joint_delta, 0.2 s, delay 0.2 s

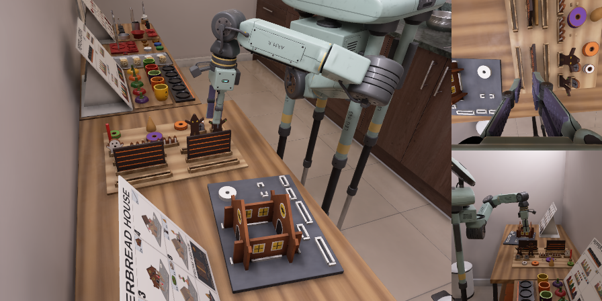R joints -67 111 62 123 61 94 -37, 590 -28 175, 12 -5 -99, -45 -89 -1, 21. Torso joints 574. Base. Camera 1080 579 618, -53 -61 -59, -77 64 3

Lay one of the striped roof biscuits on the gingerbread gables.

R536474520540540485381500 B500500500
